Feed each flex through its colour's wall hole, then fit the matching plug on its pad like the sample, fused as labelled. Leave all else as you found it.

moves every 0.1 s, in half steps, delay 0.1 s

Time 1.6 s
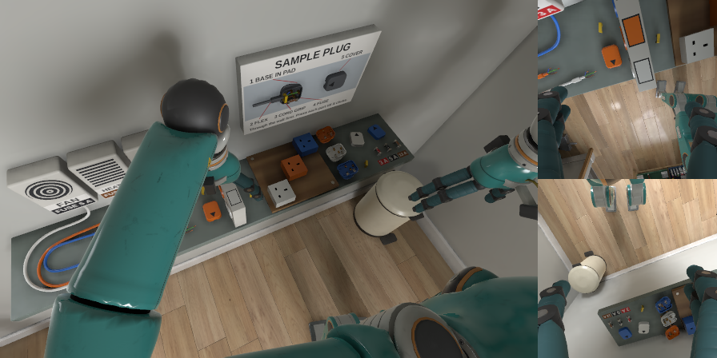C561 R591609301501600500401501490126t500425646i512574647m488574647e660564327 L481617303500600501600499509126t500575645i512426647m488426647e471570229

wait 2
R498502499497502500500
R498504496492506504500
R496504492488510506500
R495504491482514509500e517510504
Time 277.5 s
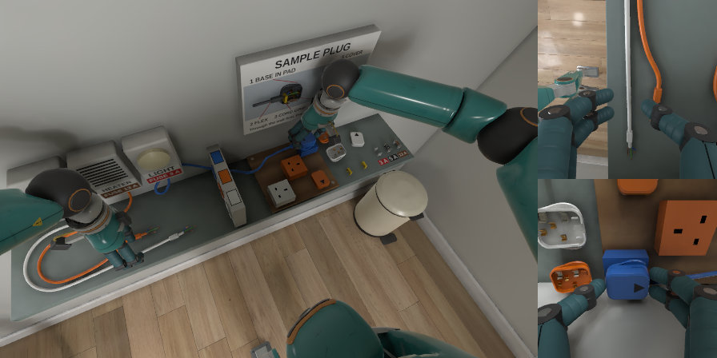C561 R530645361491598515412499453049t500467645i512532646m488533646e602583318 L431646286503600493458508590030t500524646i512477647m488477647e414549228

Rm500501500
R500492500
R501478498
R494476495505502497500t500504500i500495500m500495500
R479486491512506491500
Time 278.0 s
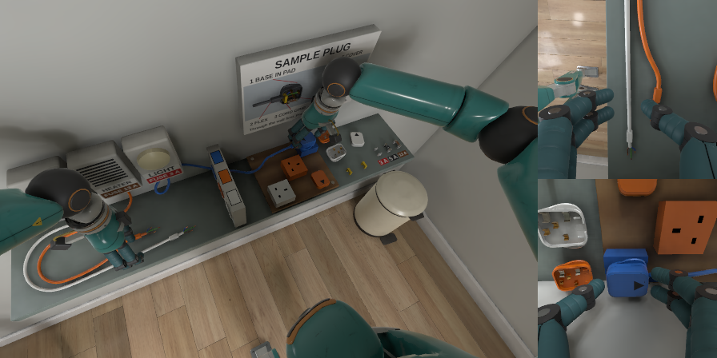C561 R531643361491598515412499453051t500466645i512534646m488534646e603582318 L431646286503600493458508590030t500524646i512477647m488477647e414549228

R466498488516510487500t500504500
R461504487518512484500t500501500i500499500m500499500
R470506489516510487500t500506499i500496499m500495499
R485504493t500502500i500498500m500498500
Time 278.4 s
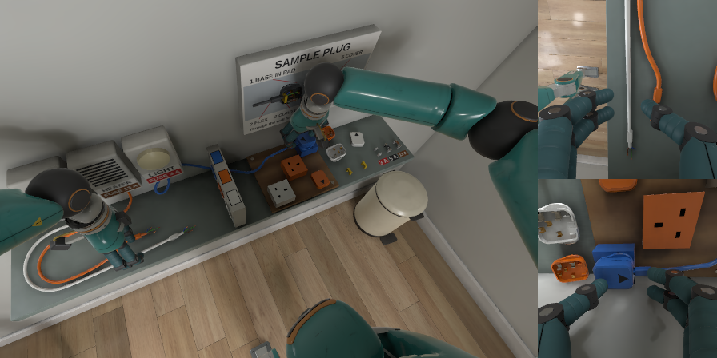C561 R524642359502596527409513460043t500469645i512530646m488530646e593580318 L431646286503600493458508590030t500524646i512477647m488477647e414549228

Rt500508499i500494499m500494499
R500500500500500500500t500501500i500499500m500499500
Rt500498501i500501501m500501501
R499504502i500502501m500502501
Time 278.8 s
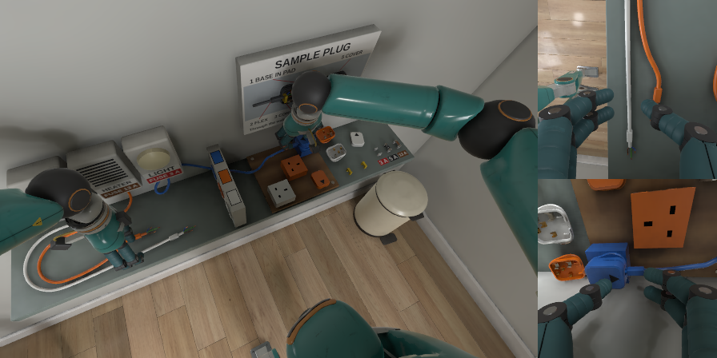C561 R523642358504596529409515462034t500475645i512526646m488526646e592580318 L432646286503600493458508590030t500524646i512477647m488477647e414549228

R499512502
R500520500
R501522498
R503530500
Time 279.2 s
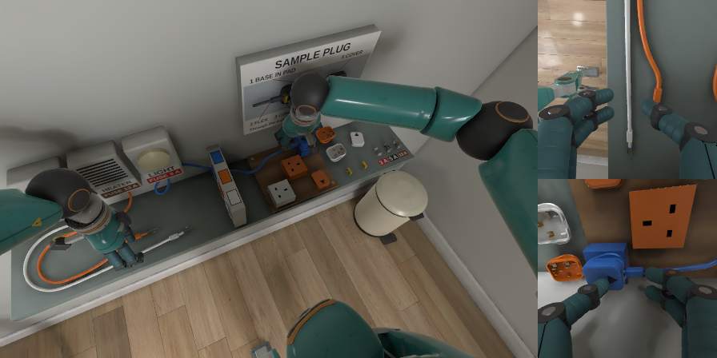C561 R523643359504595530409516462040t500471645i512528647m488527647e592581318 L431646285503600493458508590030t500524646i512477647m488477647e414549228

R503538500
R504542501
Rt500502501
Rt500503501
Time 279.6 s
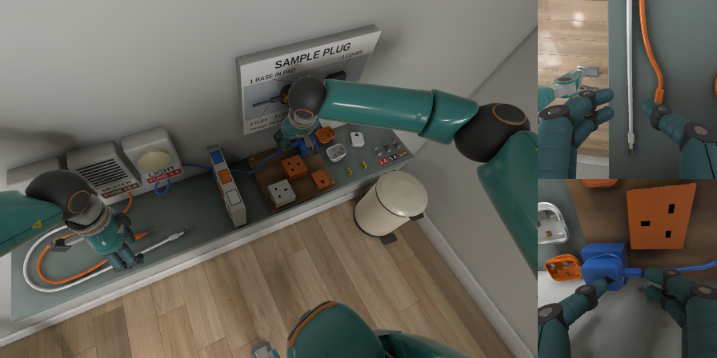C561 R522644358505595531409517462041t500469645i512527646m488527647e591581318 L431647285503600493458508590030t500524646i512477647m488477647e414549228

Ri500502501
Rt500504502
R507528501495500503500i500503501e512506501
R508512499t500505502
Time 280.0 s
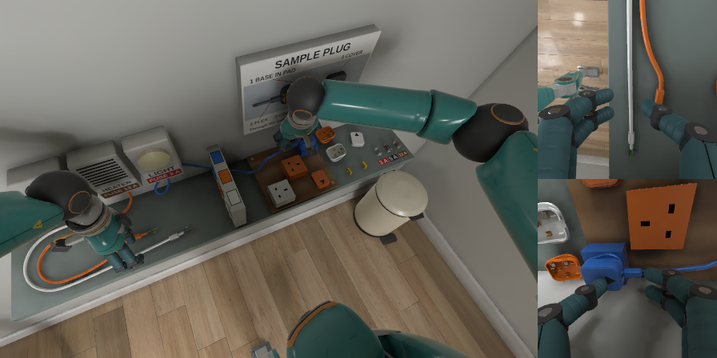C561 R522644358506595532409518462041t500469645i512527646m488527647e590581318 L431647285503600492458508590030t500524646i512477647m488477647e414549229

R508496499t500505501i500503501
R507480498
R520470498497498510500t500508499i500491500m500491500
R545468497495494522500t500508499i500487500m500488500
